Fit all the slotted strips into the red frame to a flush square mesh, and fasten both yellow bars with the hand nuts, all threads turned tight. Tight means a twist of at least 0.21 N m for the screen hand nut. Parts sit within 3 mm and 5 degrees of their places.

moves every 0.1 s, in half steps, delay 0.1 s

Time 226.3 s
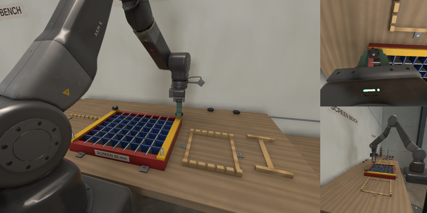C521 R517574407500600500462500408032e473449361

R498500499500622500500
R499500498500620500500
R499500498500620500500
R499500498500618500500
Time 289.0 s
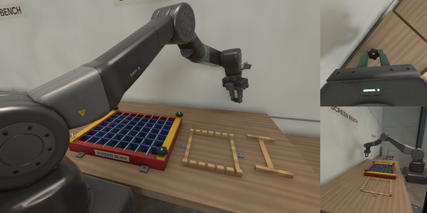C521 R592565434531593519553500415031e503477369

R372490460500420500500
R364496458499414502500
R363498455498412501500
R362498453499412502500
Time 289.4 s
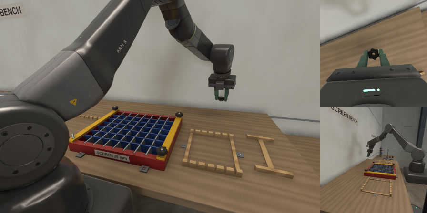C521 R565564426515593533591500459031e492457358

R360500452499410502500
R360500450499410502500
R360500450499410502500
R360498450499410502500
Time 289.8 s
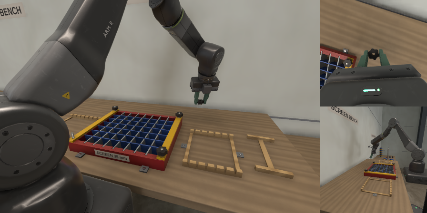C521 R536564416492593535597500523031e483447351

R361498448499410502500
R362500446500412500500
R362500444500412500500
R364498445498410501500
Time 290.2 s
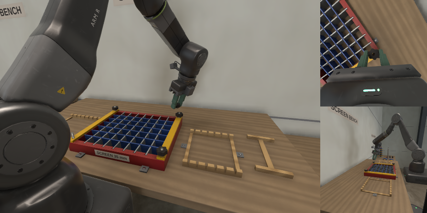C521 R506564405473593523563499578031e473440348

R367498444498410501500
R368500444498410501500
R369500442500412500500
R371500443500412500500
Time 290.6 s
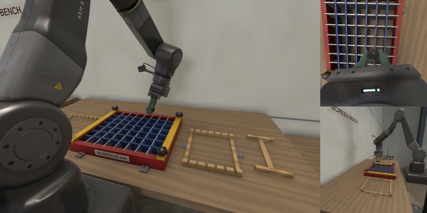C521 R478564393464593501502500600031e459436347

R371498443499412502500
R375498444499412502500
R377498444500412500500
R376498446500412500500
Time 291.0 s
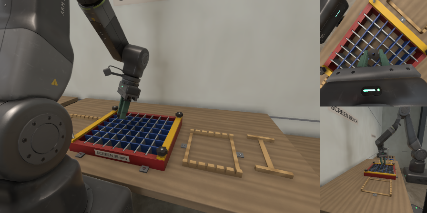C521 R451564381471594479440500580031e443432344

R378500447499414502500
R384502449499416502500
R402508458499428502500
R424512469499444502500
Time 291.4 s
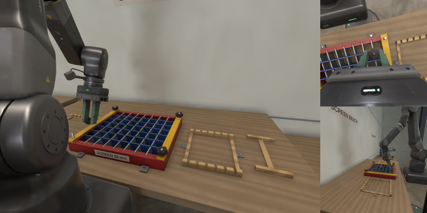C521 R425564370490593466404500528031e427431339

R453514482499468502500
R478514491500486500500
R492508498500494500500
hold
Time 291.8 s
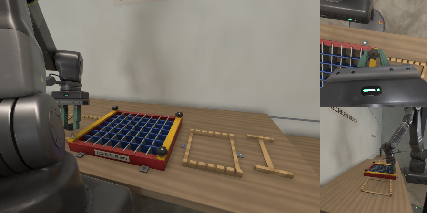C521 R416567367498593464400500507031e422433340

hold
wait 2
R502500499
R504500499
R504500499
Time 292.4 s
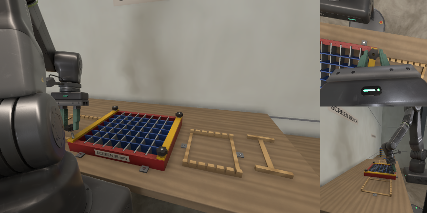C521 R416567367498593464400500506031e422433340

hold
hold
R502504501
R502508501
R502510501
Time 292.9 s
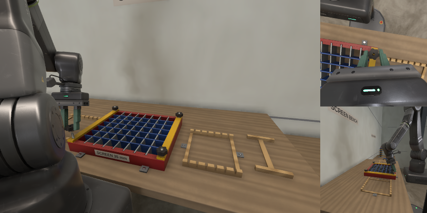C521 R417568367498593464400500506031e421433341

R502510499
R502512499
R501514498
R501522498
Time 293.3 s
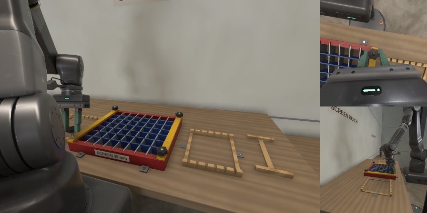C521 R417569367498593464400500506031e421434343

R501528498
R501526496
R502524494
hold
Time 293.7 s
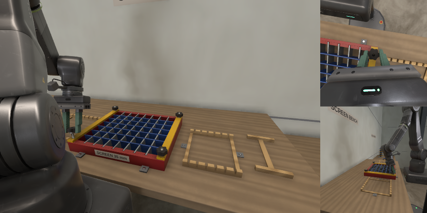C521 R417571368497593463400500506032e420435345

hold
hold
R502510499500500500510
R502510499500500500508
hold
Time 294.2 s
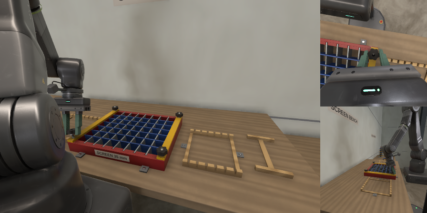C521 R417572367497593464400499506031e420435345

hold
hold
hold
R501500498506500500500
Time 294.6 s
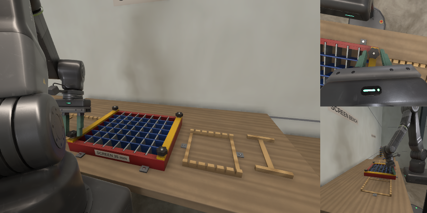C521 R417574367497593464400500507039e419436346

R501500498515500498500
R501498498528500498500
R500500500540500497500
R502500501542500498500
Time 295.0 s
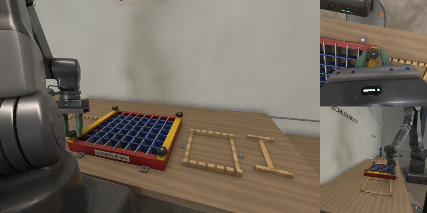C521 R417574368499598482400500507039e420432338

R502498501534500498500
R502498501523488501500
R500500500510466501500
R500500500502448501500
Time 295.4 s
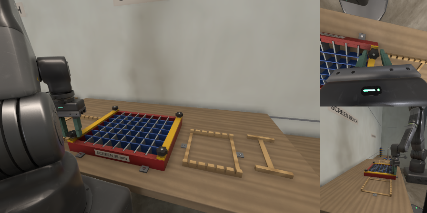C521 R417574368500600500400500495039e420430332

R501500498500442500500
R502500499500456500461
R502500499500480500500
hold
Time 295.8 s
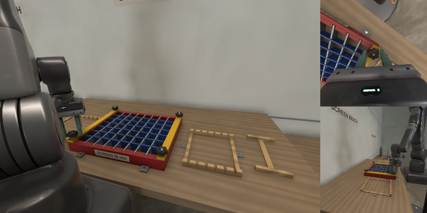C521 R417574368500600500406500465039e420430332

R500500500500500500500
hold
hold
R502500499500516500500
R502500499500544500500
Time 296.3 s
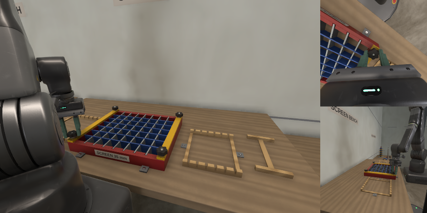C521 R417574368500600500406500466031e420430332

R502500499500576500500
R502500499500602500500
R502500499500616500500
R502500499500620500500
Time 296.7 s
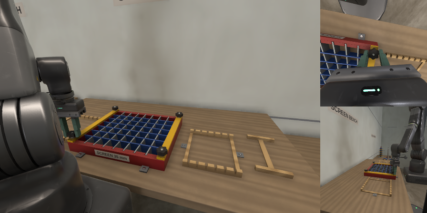C521 R417574368500600500404500526031e420430332

R502500499500620500500
R502500499500620500500
R502500499500620500500
R502500499500620500500
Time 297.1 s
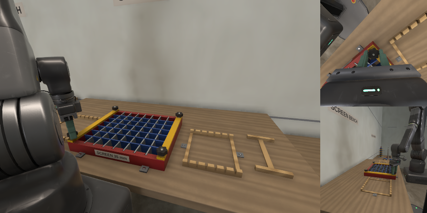C521 R417574368500600500460500591031e420430332

R502500501500622500500
R502500501500622500500
R502500501500620500500
R502500501500620500500
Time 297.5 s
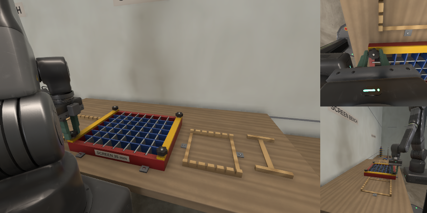C521 R417574368500600500546500589031e420430332

R502500501500620500500
R502500501500622500500
R502500501500622500500
R502500501500620500500
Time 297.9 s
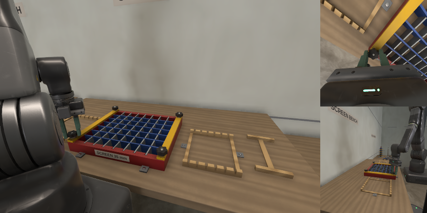C521 R417574368500600500598500519031e420430332

R502500501500620500500
R502500501500620500500
R502500501500622500500
R502500501500622500500
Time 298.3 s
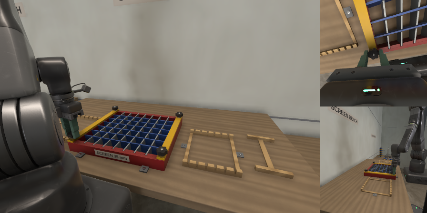C521 R417574368500600500577500436031e420430332

R502500501500620500500
R502500501500620500500
R502500501500620500500
R502500499500622500500
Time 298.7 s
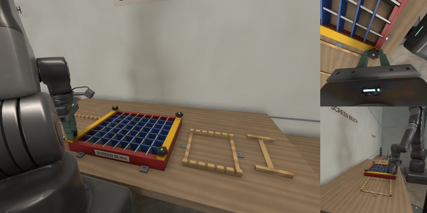C521 R417574368500600500498500400031e420430332

R502500499500610500500
R502500499500590500500
R502500499500562500500
R502500499500530500500
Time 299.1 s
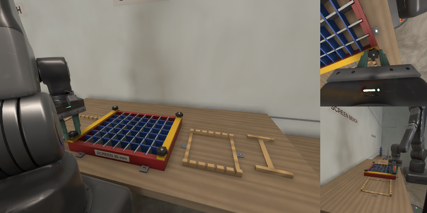C521 R417574368500600500431500427031e420430332

hold
hold
R502500499500500500510
R502500499500500500508
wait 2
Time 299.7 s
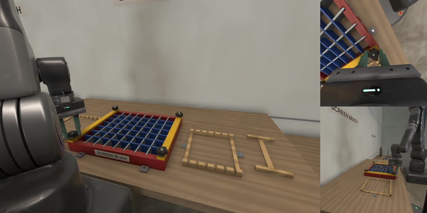C521 R417574368500600500426500433031e420430332

hold
hold
R500498500500494500500
R500498500500470500500
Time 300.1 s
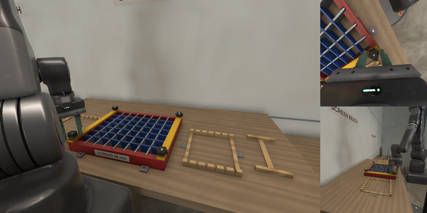C521 R417574368500600500426500432039e420430332

R500500500500440500500
R502500501500410500500
R502500501500390500500
R501498498500382500500
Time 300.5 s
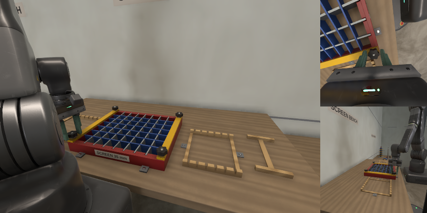C521 R417574368500600500469500405039e420430332

R501498498500380500500
R502500499500380500500
R502500499500380500500
R501500498500378500500
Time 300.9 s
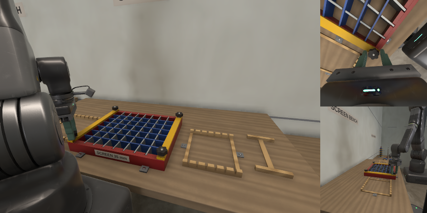C521 R417574368500600500554500416039e420430332

R500500500500378500500
R502500501500380500500
R502498501500380500500
R501498498500380500500
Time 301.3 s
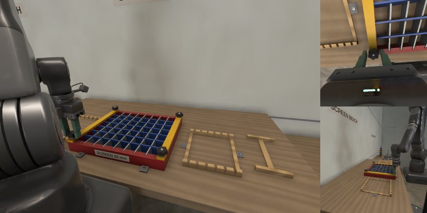C521 R417574368500600500599500490039e420430332

R501500498500380500500
R501500498500380500500
R502500501500378500500
R502500501500378500500
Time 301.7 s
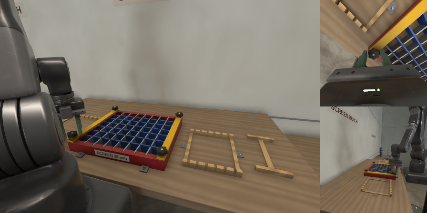C521 R417574368500600500570500571039e420430332

R502500499500380500500
R501498498500380500500
R501498498500380500500
R500500500500380500500
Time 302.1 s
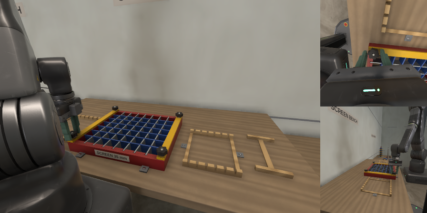C521 R417574368500600500489500599039e420430332

R502500501500380500500
R502500501502378501500
R502498499502378501500
R501498498500380500500
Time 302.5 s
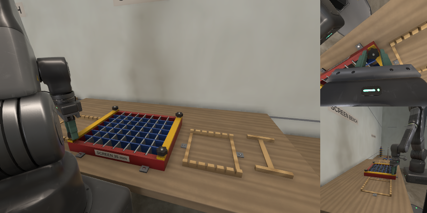C521 R417574368500600500415500553039e420430332

R501500498500384500500
R500500500500400500500
R502500499500422500461
R502500499500456500500
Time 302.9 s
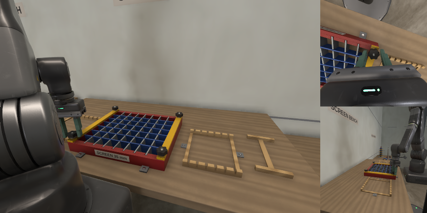C521 R417574368500600500403500477039e420430332

R501500498500484500500
hold
hold
hold
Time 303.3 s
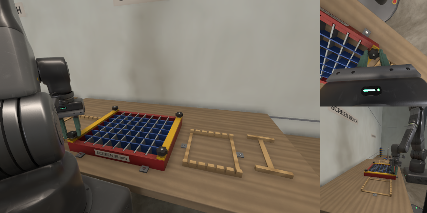C521 R417574368500600500406500465031e419430332

R502498501500506500500
R502498501500530500500
R502498501500560500500
R502498501500590500500
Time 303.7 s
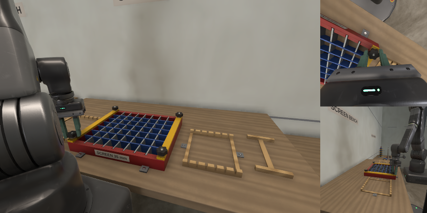C521 R417574368500600500401500486031e419430332

R502498501500610500500
R502498501500620500500
R502498501500622500500
R502498501500622500500
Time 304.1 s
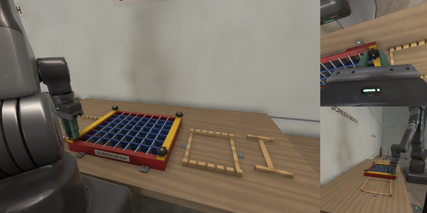C521 R417574368500600500424500565031e419430332

R502498501500620500500
R502498501500620500500
R502498501502622501500
R502498501502622501500
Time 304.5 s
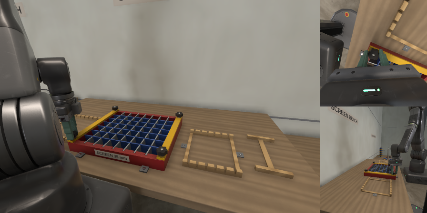C521 R417574368500600500503500600031e419430332

R502498499500620500500
R502498499500620500500
R502498499500620500500
R502498499500620500500
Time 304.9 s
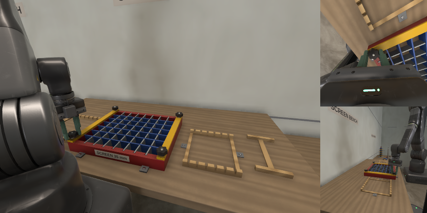C521 R417574368500600500580500560031e420430332

R502500499501622498500
R502500499500622500500
R502500499500620500500
R502500499500620500500
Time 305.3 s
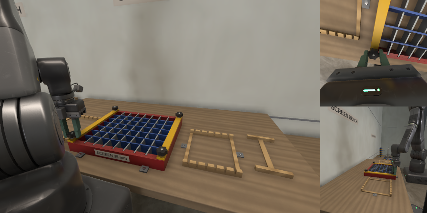C521 R417574368500600500597500476031e419430332

R502500499500622500500
R502498499500622500500
R502498499500620500500
R502498499500620500500
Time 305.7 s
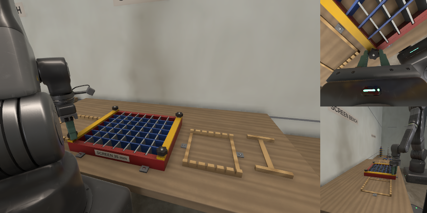C521 R417574368500600500542500409031e419430332

R502498499500620500500
R502498501500620500500
R502498501500618500500
R502498501500602500500
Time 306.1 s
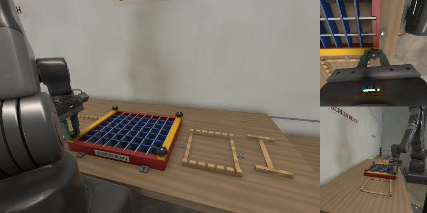C521 R417575368500600500456500410031e419430332

R502498501500578500500
R502498501500544500500
R502498501500516500500
hold
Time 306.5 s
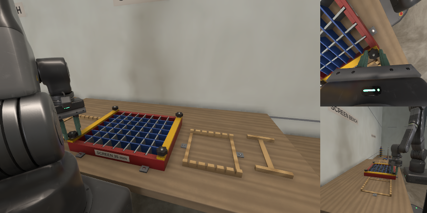C521 R417575368501600500426501433031e419430332

hold
R502498501499500502510
R502498501499500502508
hold
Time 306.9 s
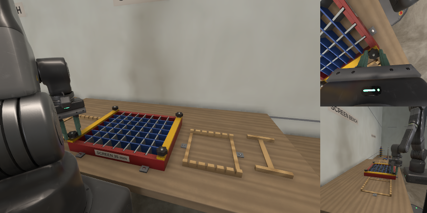C521 R417575368500600500426500433031e419430332

hold
hold
R501500498
R501500498500494500500
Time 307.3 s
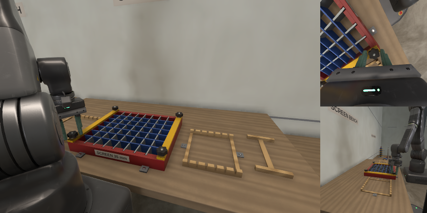C521 R417574368500600500426500433039e420430332

R501500498500468500500
R501500498500440500500
R501500498500410500500
R502500501500390500500
